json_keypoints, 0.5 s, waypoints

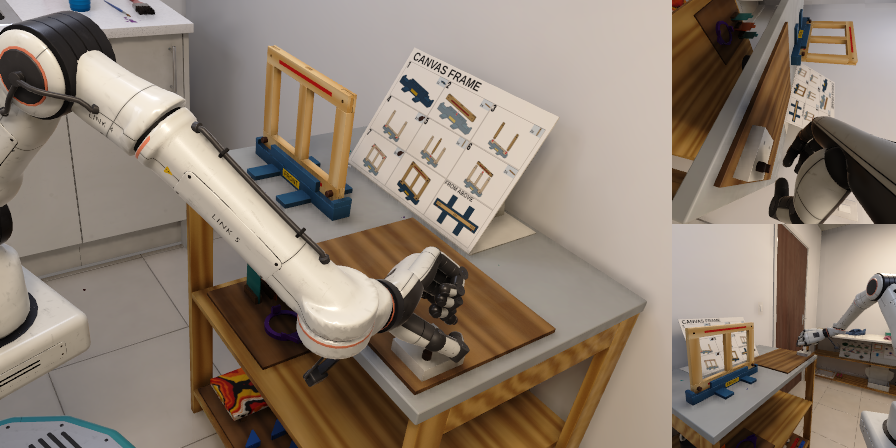R 463 -619 66, 59 -61 -53, 75 66 6, 9, tips 24 45 155, 25 89 157, 9 62 106, -14 57 94, -31 55 84. Base. Camera -251 -862 671, 70 48 -52, 61 -79 10
{"arm": {"points": [392.9, -545.0, 128.9, 452.5, -628.4, 64.9, 474.3, -609.1, 66.7], "thumb": [24.1, 44.6, 154.5], "index": [24.9, 88.8, 156.6], "middle": [9.0, 61.5, 105.6], "ring": [-13.9, 57.2, 93.9], "little": [-30.7, 55.1, 84.3]}, "base": [0.0, 0.0, 0.000]}

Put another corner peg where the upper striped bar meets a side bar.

{"arm": {"points": [392.4, -545.3, 99.0, 452.1, -628.2, 34.3, 473.9, -608.6, 35.9], "thumb": [24.0, 45.0, 154.6], "index": [24.8, 88.9, 156.6], "middle": [8.9, 61.4, 105.6], "ring": [-14.8, 57.3, 93.5], "little": [-30.4, 55.1, 84.3]}}
